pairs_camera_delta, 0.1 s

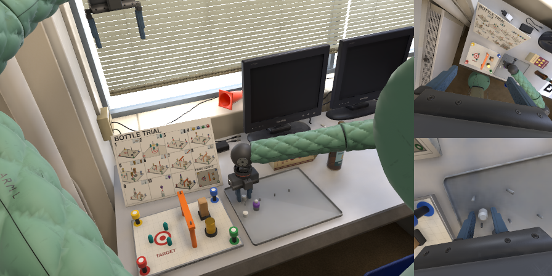R 148 236 1150, 9 84 54, 94 -25 23, 35. L -235 -271 782, 9 84 54, 88 -32 34, 110. Base. Camera 1585, -10 -84 -54

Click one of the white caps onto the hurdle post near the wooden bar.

R: position x=-1 y=-1 z=+0 rotation rx=+0.1 ry=+0.0 rz=+0.0 grip=-26 | L: position x=+0 y=+0 z=+0 | base forward=+0 left=+0 turn_left=+0.0
